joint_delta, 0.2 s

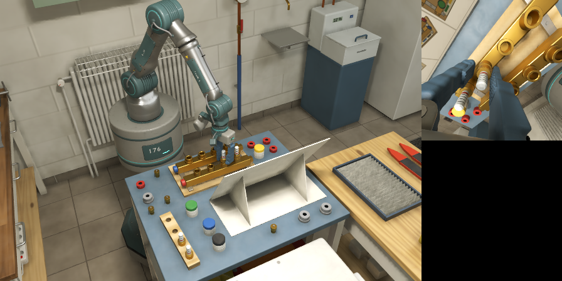R joints -23 28 118 -1 34 -91, 462 183 954, 0 -1 -100, -91 -41 1, 34. Torso joints 226. Base. Camera 1512 -313 1973, -72 31 -63, 43 90 -5

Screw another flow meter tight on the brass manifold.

R500499501500500500481 B500500500
